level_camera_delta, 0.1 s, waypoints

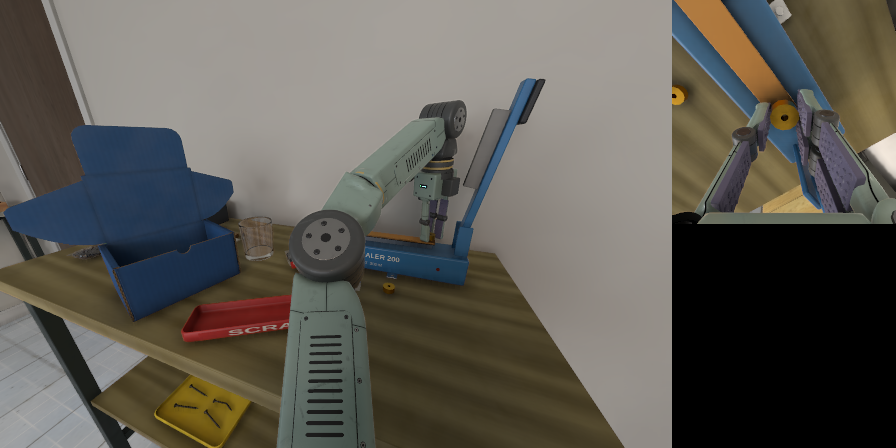R 228 206 505, 6 100 5, 81 -8 58, 24. Base. Camera 1386, 0 35 94, 100 0 0

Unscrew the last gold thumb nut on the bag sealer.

R500500500493404494492 B500500500
